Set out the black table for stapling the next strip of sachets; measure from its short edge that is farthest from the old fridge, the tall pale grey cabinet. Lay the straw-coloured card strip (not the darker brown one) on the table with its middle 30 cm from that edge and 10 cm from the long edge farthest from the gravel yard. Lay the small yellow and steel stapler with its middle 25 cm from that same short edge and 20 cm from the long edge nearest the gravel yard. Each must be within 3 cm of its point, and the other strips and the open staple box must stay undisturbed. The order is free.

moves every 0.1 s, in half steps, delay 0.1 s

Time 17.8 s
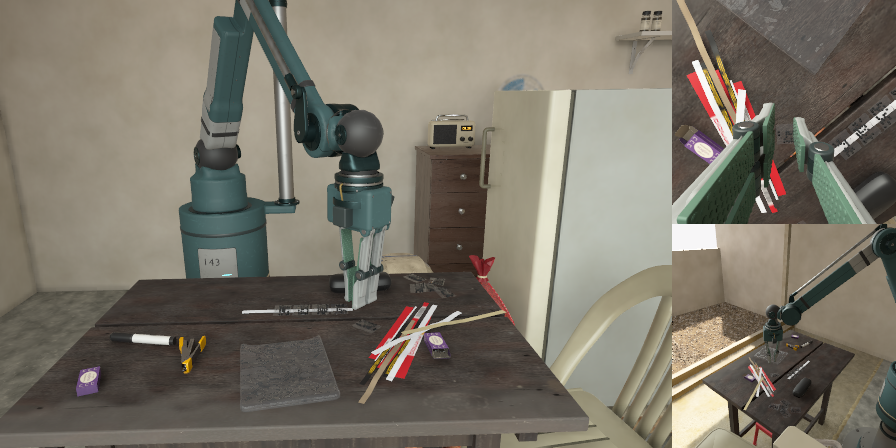C516 R512594463498600500430499572023e446424568

R597500522500526496500
R599500523501526497500
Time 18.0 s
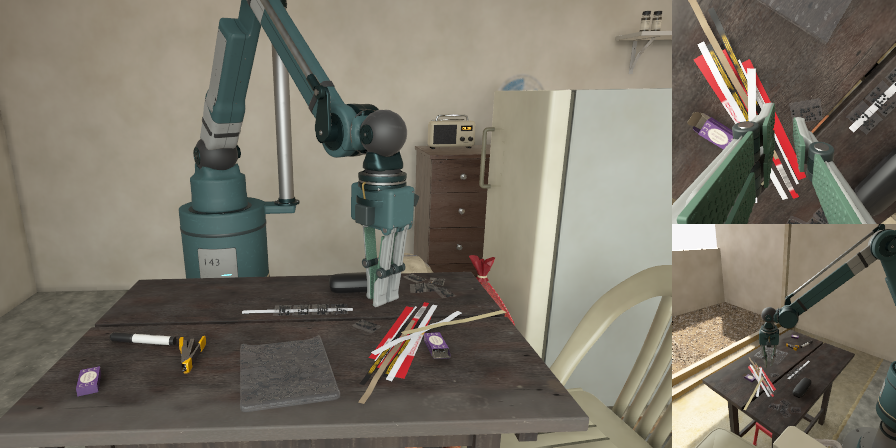C516 R523594465499600500438499579023e451426568

R597502522501526497500
R584508521501526497500
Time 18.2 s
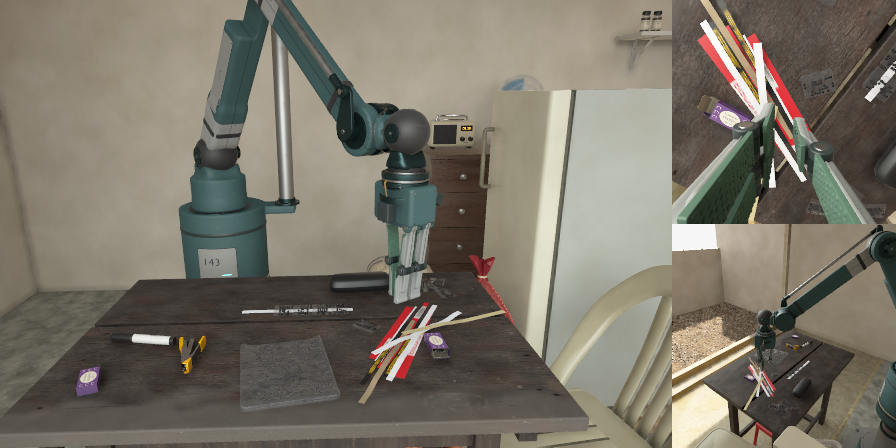C516 R534594468499600500447499585023e456428568

R572518516500524496500
R563538514500514496500
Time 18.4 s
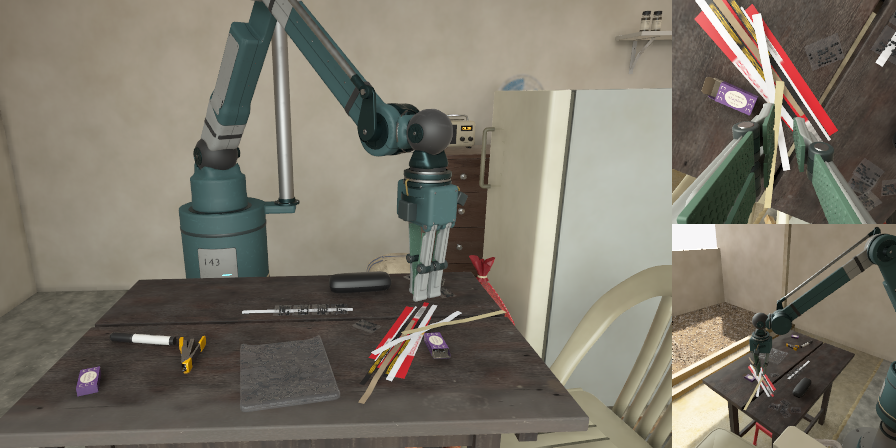C516 R544594470498600501456499590023e461430568

R554556511
R536554508
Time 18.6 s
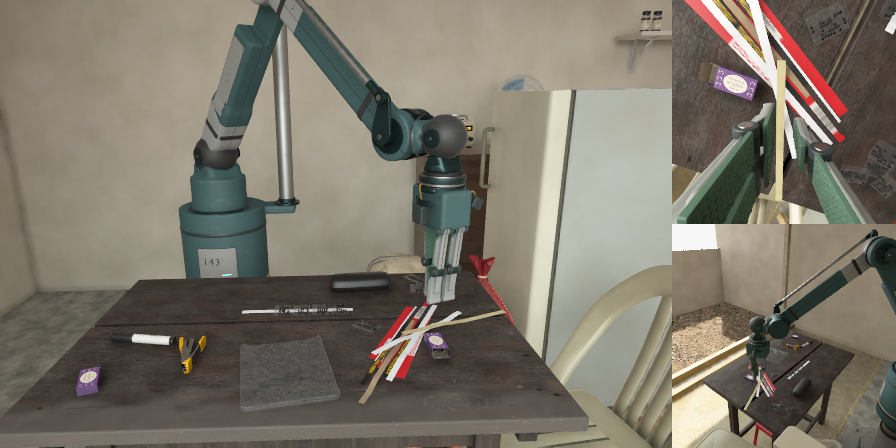C516 R551598472499600500461499592023e465434567

R519538504
R506520501
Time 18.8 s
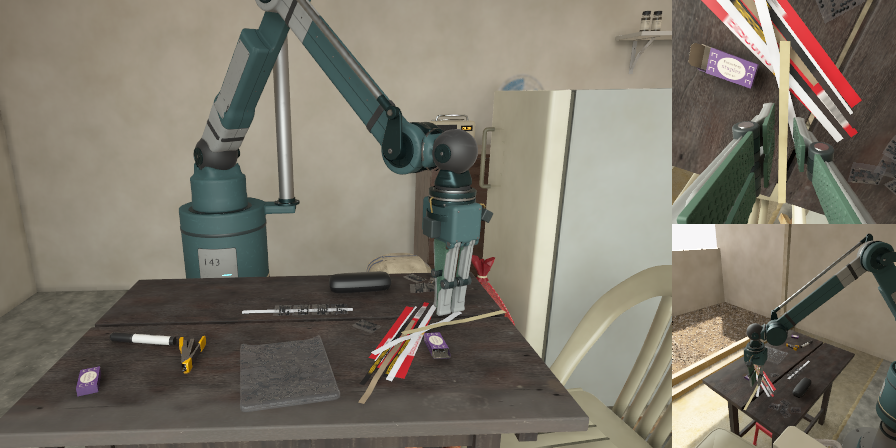C516 R556605473499600500461499592023e469437565

hold
R498498501
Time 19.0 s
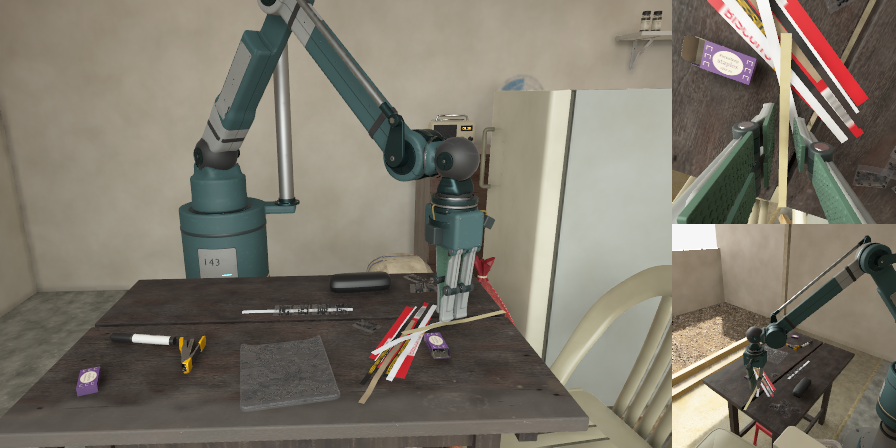C516 R557607473500600500461500592023e471439564

hold
R500500500
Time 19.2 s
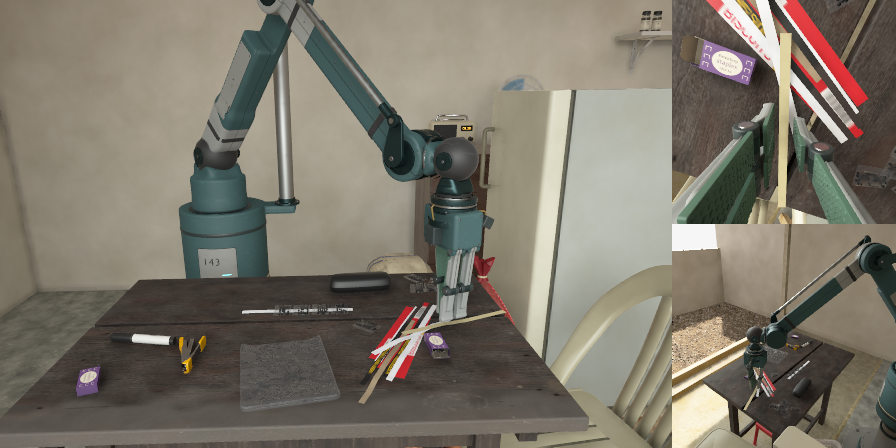C516 R557607473500600500461500592023e470439564

R502504499
R501508497
R499510498
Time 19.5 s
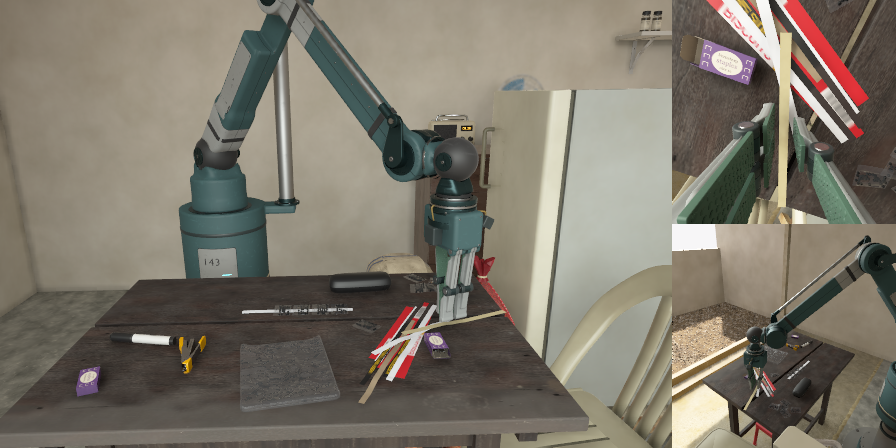C516 R557608473500600500461500592023e470439564

R500510500
R500510500
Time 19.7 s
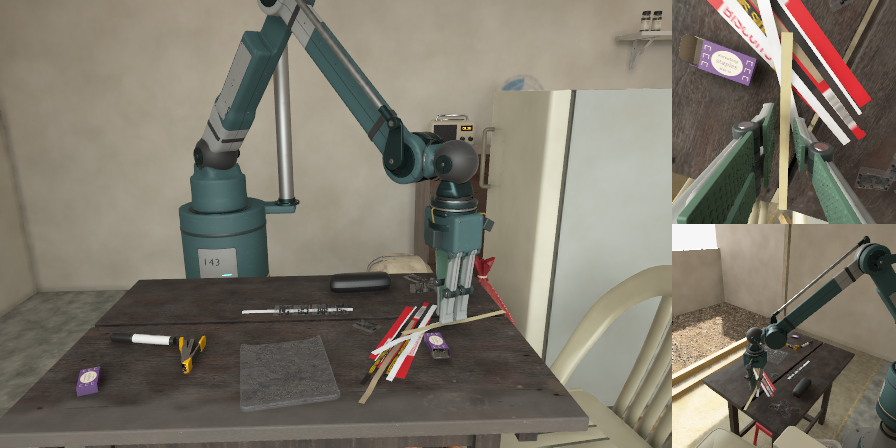C516 R557609473500600500461500592023e471439564

R500510500
R500510500
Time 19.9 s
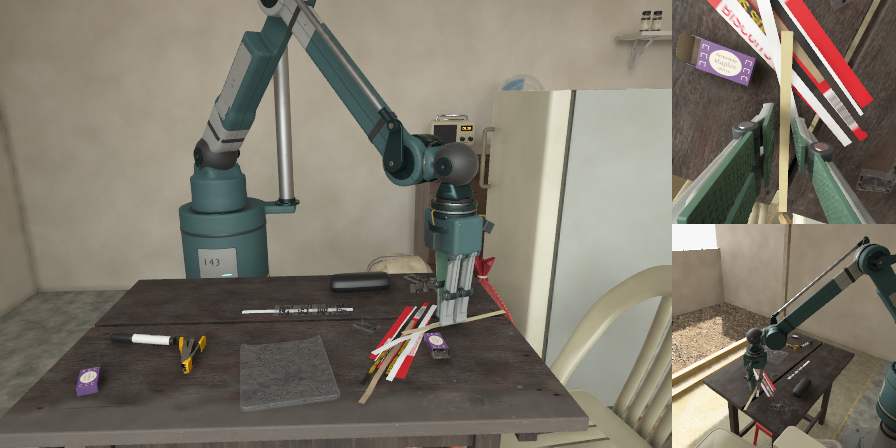C516 R557610473500600500461500592023e471440563

R500510500
R500508500
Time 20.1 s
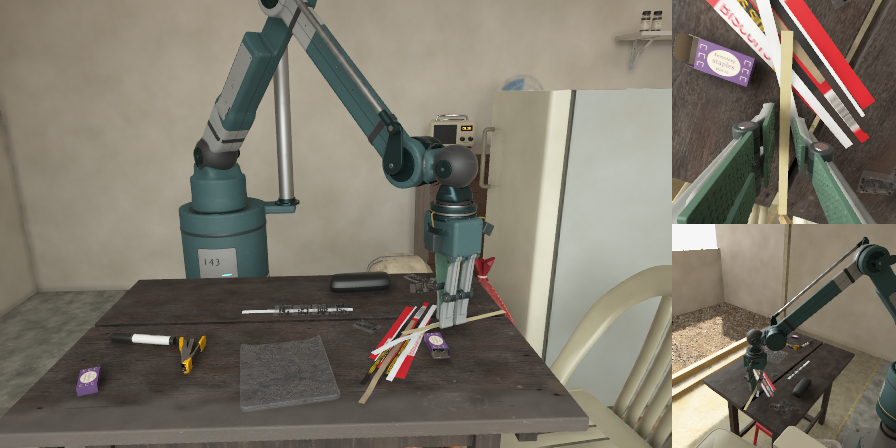C516 R557611473500600500461500592023e472440563

R500508500
R500510500
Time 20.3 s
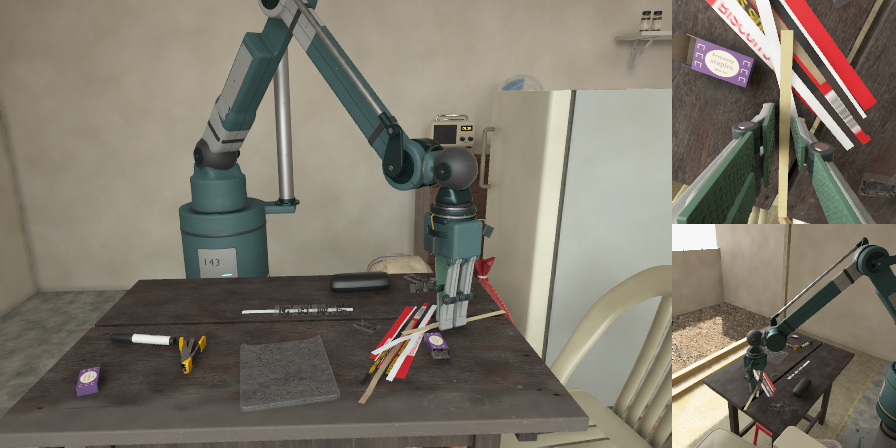C516 R557612473500600500461500592023e472441562

R500510500
R500500500
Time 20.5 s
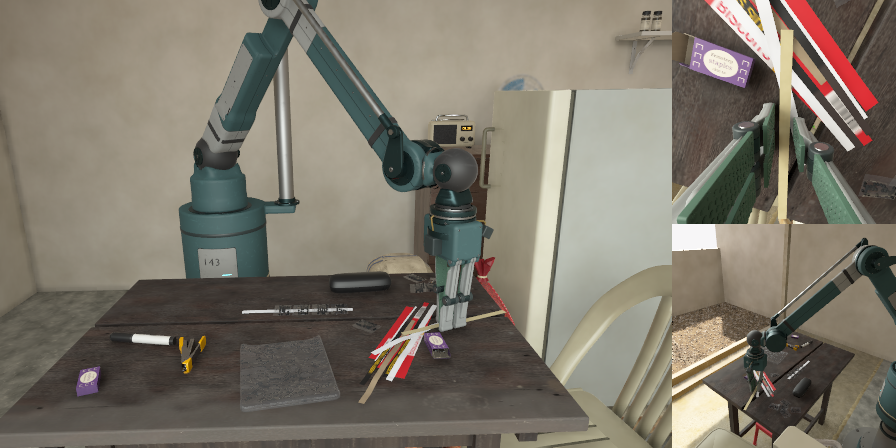C516 R557613473500600500461500592022e472441562

hold
hold
